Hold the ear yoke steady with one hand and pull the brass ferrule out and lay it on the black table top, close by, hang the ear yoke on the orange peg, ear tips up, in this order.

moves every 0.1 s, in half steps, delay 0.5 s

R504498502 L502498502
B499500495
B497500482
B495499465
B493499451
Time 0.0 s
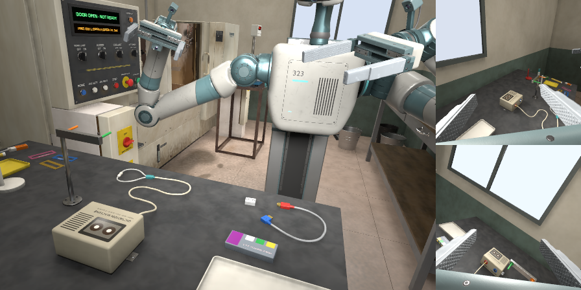C521 R454509454502519402405469492128e433577536 L551511397406523473469482593128e670554390

B491499441
B490499435
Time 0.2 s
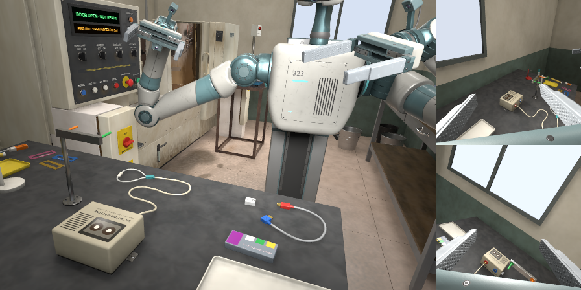C521 R454509454502519402405470492128e433577536 L551511397406523473469482593128e670554390

B490499435
B491499441
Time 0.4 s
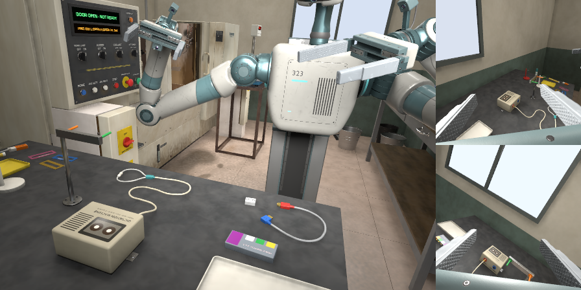C521 R453509457500519402405470494128e434577540 L548511398406523476471482594128e667554389

B493499452
B495499466
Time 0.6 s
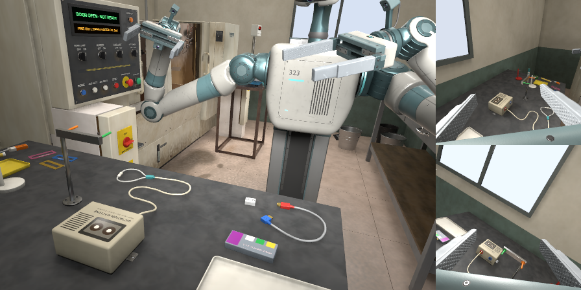C521 R448509472491519402405470503128e435577552 L537511404404523485480482596128e658554385

B497499483
hold
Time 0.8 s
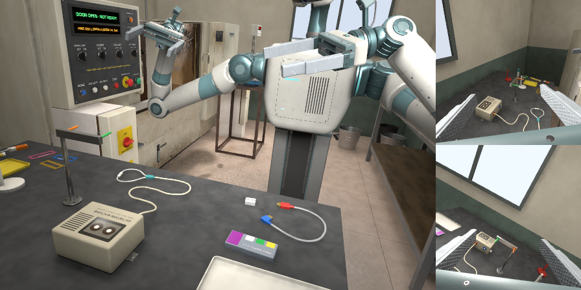C521 R445509485484519403405470510128e439577569 L528511410403523492488482598128e644554381

hold
hold
